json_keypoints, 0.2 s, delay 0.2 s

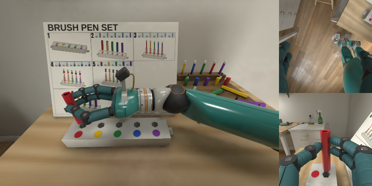R 409 29 114, 34 94 0, 94 -34 0, 13, tips 0 -14 146, 12 16 146, -12 16 146. L 313 358 418, 0 -1 -100, 1 -100 1, 126, tips 0 75 145, 12 -74 147, -12 -74 147. Base. Head -24 37. Camera 188 -35 277, 73 -33 -60, -41 -91 0
{"right": {"points": [368.7, -84.1, 114.6, 393.5, 34.5, 114.4, 424.9, 23.2, 114.4], "thumb": [0.0, -14.5, 145.6], "index": [11.5, 16.3, 146.1], "middle": [-11.5, 15.8, 146.4]}, "left": {"points": [313.3, 358.4, 538.2, 313.9, 284.7, 418.7, 313.1, 430.8, 417.8], "thumb": [0.0, 75.1, 145.5], "index": [11.5, -74.1, 146.5], "middle": [-11.5, -74.1, 146.5]}, "base": [0.0, 0.0, 0.000], "head": [-0.420, 0.640]}

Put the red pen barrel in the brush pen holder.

{"right": {"points": [376.0, -87.7, 110.4, 397.8, 30.7, 107.9, 417.7, 25.2, 108.1], "thumb": [0.0, -10.2, 144.1], "index": [11.5, 13.2, 145.2], "middle": [-11.5, 12.1, 145.8]}, "left": {"points": [313.5, 358.2, 538.2, 314.0, 284.4, 418.6, 313.2, 430.5, 417.7]}, "base": [-0.1, -0.2, 0.000]}
